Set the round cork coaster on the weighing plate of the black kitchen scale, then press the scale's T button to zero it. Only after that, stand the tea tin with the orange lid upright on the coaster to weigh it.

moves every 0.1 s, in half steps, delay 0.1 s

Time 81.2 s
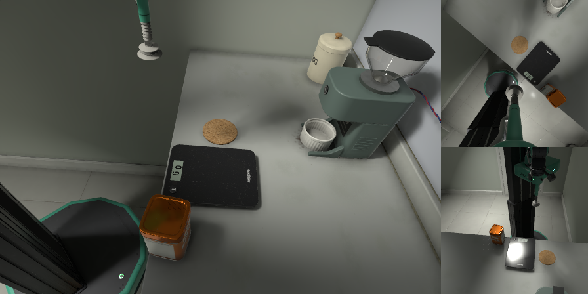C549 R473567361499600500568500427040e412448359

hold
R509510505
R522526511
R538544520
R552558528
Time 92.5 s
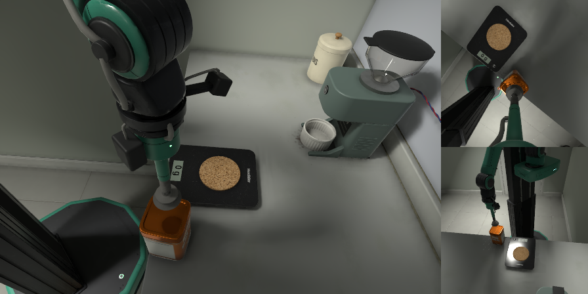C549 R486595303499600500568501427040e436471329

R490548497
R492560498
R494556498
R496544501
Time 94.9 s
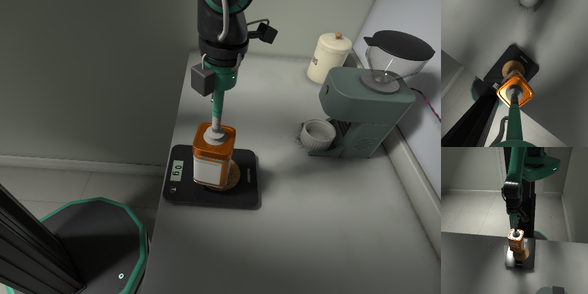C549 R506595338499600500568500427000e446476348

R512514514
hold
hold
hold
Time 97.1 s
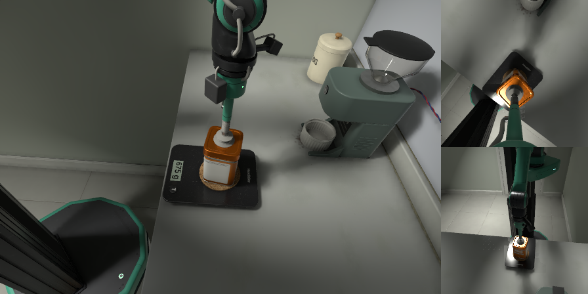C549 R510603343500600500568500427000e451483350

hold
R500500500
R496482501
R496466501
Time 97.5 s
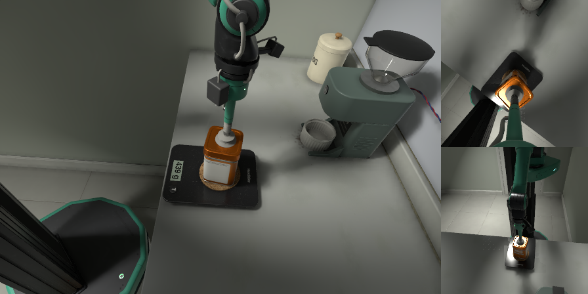C549 R510604342499600500568500427040e451483350

R491452502
R485446502
R470442503
R455440505
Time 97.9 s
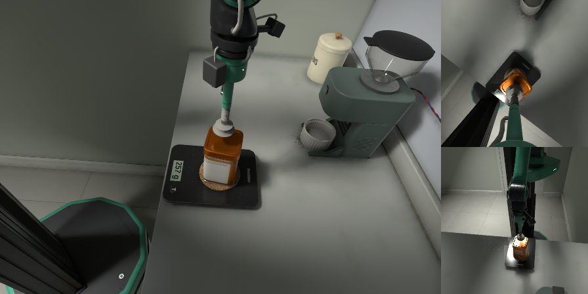C549 R508594343500600500568500427040e447477350

R444446506
R439456507
R446470507
R459478504
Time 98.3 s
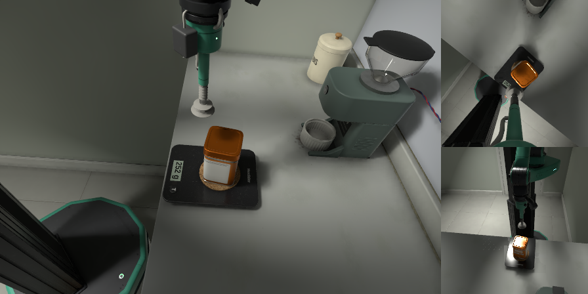C549 R497583344500600500568500427040e437465351

R479488502
R494496500
hold
R500500500
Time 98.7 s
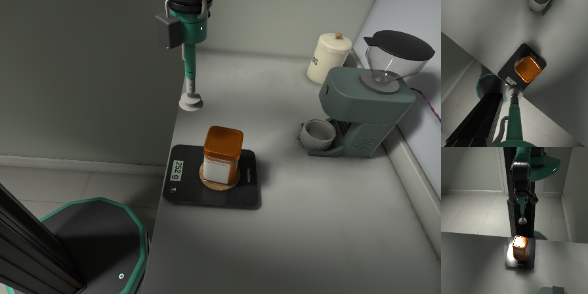C549 R493581345500600500568500427040e432461352

hold
hold
R496498501
R494496500
hold
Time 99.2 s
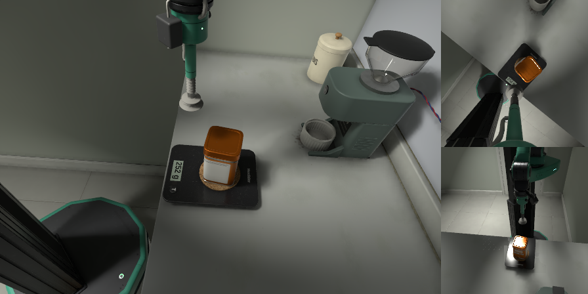C549 R492581345499600500568500427040e432461352

hold
hold
hold
hold
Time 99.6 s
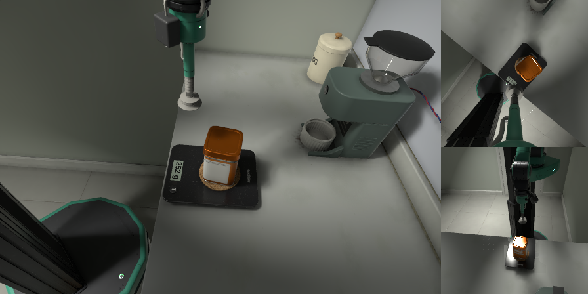C549 R492581345499600500568500427040e432461352

hold
hold
hold
hold
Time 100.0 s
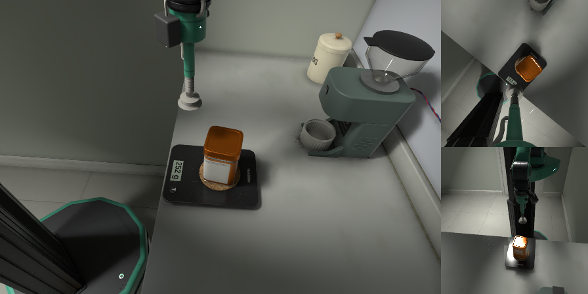C549 R492581345499600500568500427040e432461352

hold
hold
hold
hold
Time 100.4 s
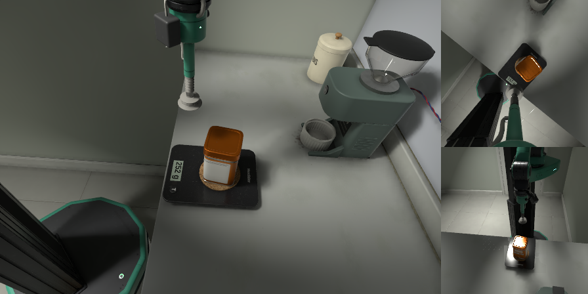C549 R492581345499600500568500427040e432461352

done
